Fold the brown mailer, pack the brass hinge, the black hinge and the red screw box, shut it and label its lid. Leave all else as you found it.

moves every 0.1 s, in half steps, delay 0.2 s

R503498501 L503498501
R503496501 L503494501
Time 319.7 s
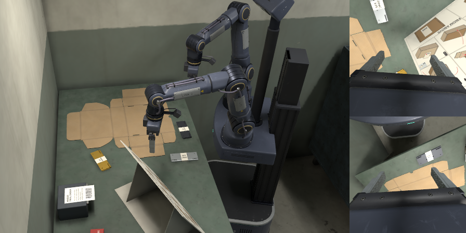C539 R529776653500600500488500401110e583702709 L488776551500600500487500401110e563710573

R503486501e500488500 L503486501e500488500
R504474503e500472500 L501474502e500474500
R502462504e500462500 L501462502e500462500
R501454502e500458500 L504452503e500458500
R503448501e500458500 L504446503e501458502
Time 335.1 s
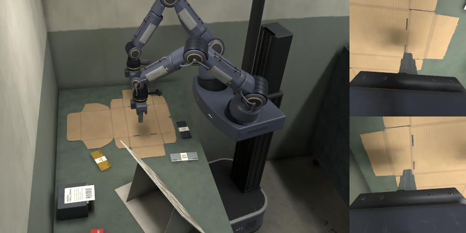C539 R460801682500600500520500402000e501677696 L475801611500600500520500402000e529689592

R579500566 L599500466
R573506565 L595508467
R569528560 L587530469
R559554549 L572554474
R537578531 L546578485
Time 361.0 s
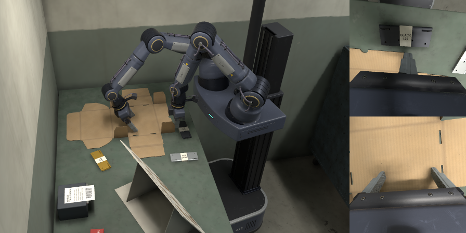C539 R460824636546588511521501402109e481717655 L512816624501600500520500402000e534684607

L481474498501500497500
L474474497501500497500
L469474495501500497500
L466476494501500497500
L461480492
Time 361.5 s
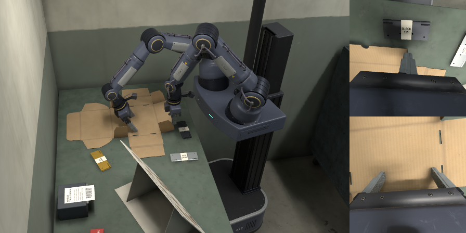C539 R460824635546588510521500402108e481717655 L508810623506600501520499402000e535683601

L454482493502500499500
L451486490501500497500
L451494490501500497500
L451500490501500497500
L452508492502500495500
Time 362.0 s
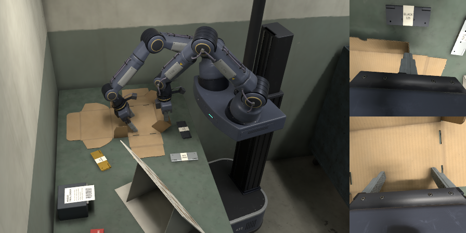C539 R460824635546588510521500402108e481717655 L497805621510600501521499402000e533685596

L456514492
L461518492501500497500
L471520494501500497500
R501510502509502505460 L480520496501500497500
R493476512508502503460 L492516497501500497500
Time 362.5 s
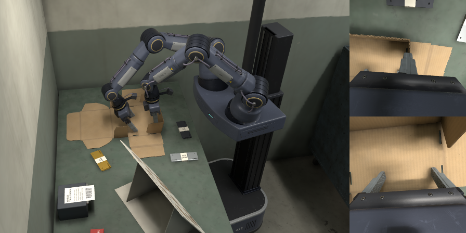C539 R460824635547588510521500402108e481717655 L486807619513599502520499402000e526692594

R480434527506502504460 L500510500
R469410542504500503500
R460416550499500498500e501466530
R449430560498500496460
R444444564497500499460
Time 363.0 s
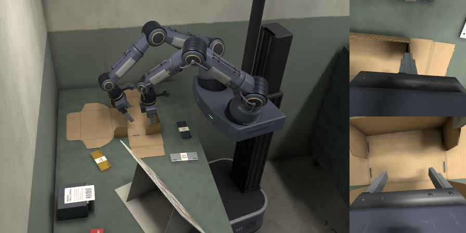C539 R454810642545588512520503402091e483709658 L484808619515599503521499402000e525694594

R440470573497500499462
R437498577
R436514580499500498500
R441516575499500498500
R465510548
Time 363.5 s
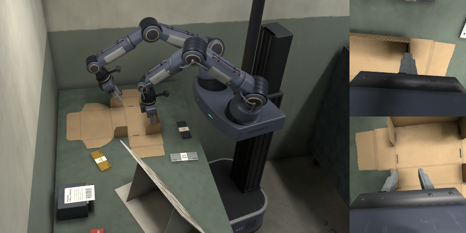C539 R435802663547588510520501402035e476713671 L484808619515599502520499402000e525694594

R491504513
hold
hold
hold
hold
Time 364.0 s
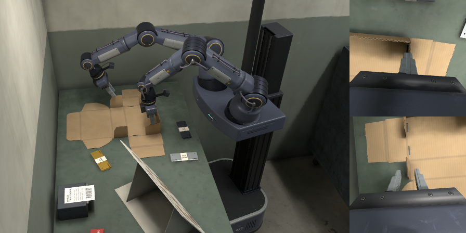C539 R430804670548587510520500402031e473719675 L484808619514599502520499402000e525694595

R504498498
hold
R504498498
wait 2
R502516499
R501536497
R501544497
R501542497498500501500
R502544499
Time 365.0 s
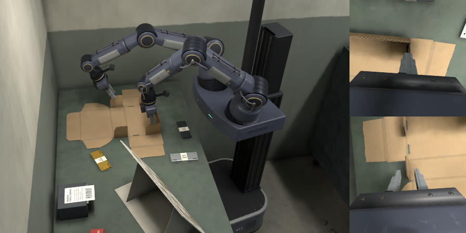C539 R430809669548587510520500402031e472723674 L484809619514599502520499402000e525694595

R504540498
R503522496
R502506499
hold
R503498501500498500468
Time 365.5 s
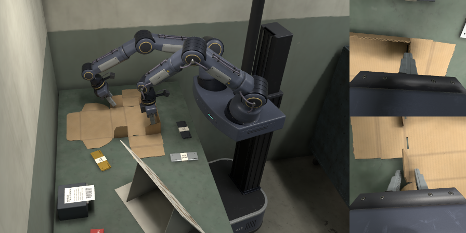C539 R430818669547588509520500402031e471729674 L484809619515599502520499402000e525694595

hold
R504498498500500500500
hold
hold
hold
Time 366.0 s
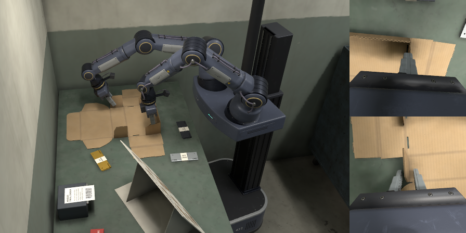C539 R430818669547588510521500402012e471729674 L484809619514599502520499402000e525694595

R501498502499500503500
R504492500497500517500
R509488500495500531500
R511484499493500537500
R512484501493500537500
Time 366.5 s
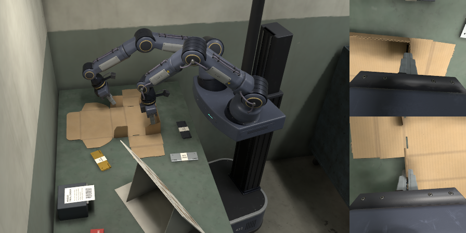C539 R431818669540591508520499402002e474718674 L484809619514599503520499402000e525694595

R513486500494500534500
R514486502492500535500
R514486502492498535500
R516486501491498537500
R516486501491498537500
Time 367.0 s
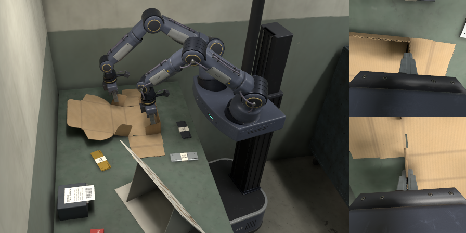C539 R434814669508600502520500402002e483697677 L484808619515599502520499402000e525694594

R519488502491500537500
R519490502491500537500
R519492502491498537500
R518494500491498537500
R519494502492498539500
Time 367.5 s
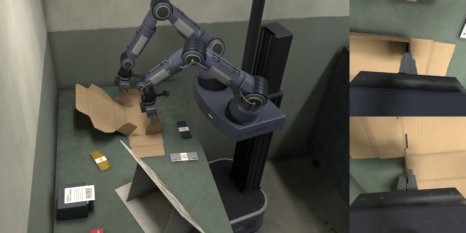C539 R438812670477597495520500402002e491687680 L484808619515599502520499402000e525694595

R519494502492498539500
R519496502492500539500 L504504500
R519498502492500539500e471530514
R521500501490498540500e461542512
R520502504490498538500
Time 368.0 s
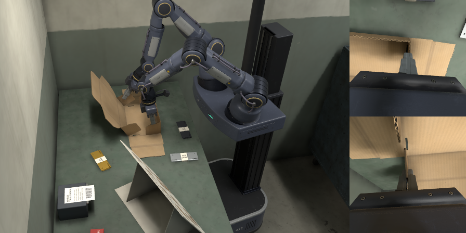C539 R443811671441580489520501402002e489688683 L484808619515599502520499402000e525694594

R519502502491498537500
R516502501492498539500
R513502500493498537500
R512500501492500530500
R509498500494500525500
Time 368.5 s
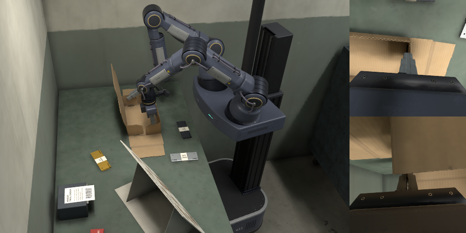C539 R448812672417554483521500402002e477707681 L484809619514599502520499402000e525694594

hold
hold
hold
L502490504
L501474502
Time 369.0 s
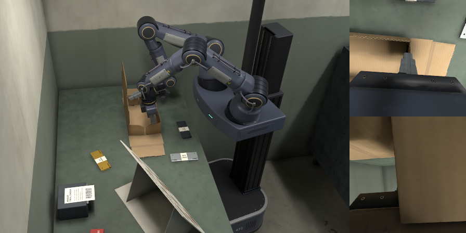C539 R450812673412543482520500402002e474714680 L484808619515599503520499402000e525694594

L500462473500500504500
L504462438499500507500
L502474417499500507500
L500488407498500505500
L499498405498500505500
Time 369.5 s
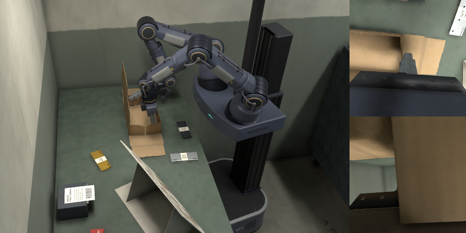C539 R450812673411543481521500402002e474714680 L484801611511599502520500402000e530689591

L497500406499500507500
L498508408499500507500
L500520411497500508500
L500542427497500508500
L499564447499500507500
